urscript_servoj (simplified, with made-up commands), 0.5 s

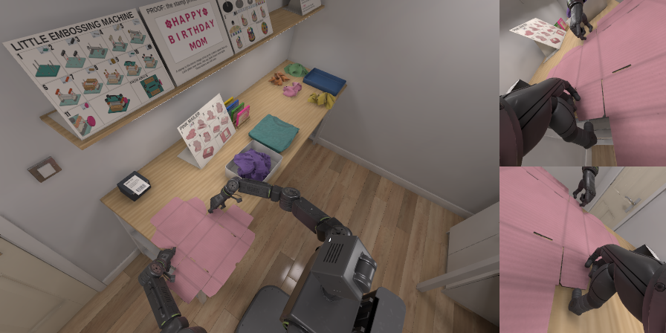R joints 62 30 -67 51 102 -58 -60, 637 -167 0, 0 8 -100, 42 91 8, 28, tips 13 11 91, 13 67 92, 6 37 63, -8 34 56, -18 33 50. L joints 62 30 -67 53 102 -57 -58, 635 164 0, 0 -9 -100, -43 90 -8, 29, tips 13 -11 90, 13 -68 92, 6 -37 63, -9 -34 55, -18 -33 50. Torso joints 724. Base. Camera 246 322 1169, 28 -57 -77, -82 -56 12
right: servoj([1.0882, 0.5150, -1.1614, 0.8847, 1.7887, -1.0074, -1.0475])
right: rq_move(166)
right: set_thumb([0.013, 0.011, 0.091])
right: set_index([0.013, 0.067, 0.092])
right: set_middle([0.006, 0.037, 0.063])
right: set_ring([-0.008, 0.034, 0.056])
right: set_little([-0.018, 0.033, 0.050])
left: servoj([1.0802, 0.5241, -1.1623, 0.9176, 1.7750, -0.9885, -1.0139])
left: rq_move(164)
left: set_thumb([0.013, -0.011, 0.090])
left: set_index([0.013, -0.068, 0.092])
left: set_middle([0.006, -0.037, 0.063])
left: set_ring([-0.009, -0.034, 0.055])
left: set_little([-0.018, -0.033, 0.050])
set_torso([0.724])
set_base([0.000, 0.000, 0.0000])

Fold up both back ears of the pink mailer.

right: servoj([1.0408, 0.5026, -1.0477, 0.8372, 1.9176, -1.0435, -1.1512])
right: rq_move(165)
right: set_ring([-0.009, 0.034, 0.055])
left: servoj([1.0309, 0.5104, -1.0450, 0.8648, 1.9094, -1.0269, -1.1275])
left: rq_move(165)
left: set_index([0.013, -0.067, 0.091])
left: set_little([-0.017, -0.033, 0.050])
set_base([0.000, 0.000, 0.0003])
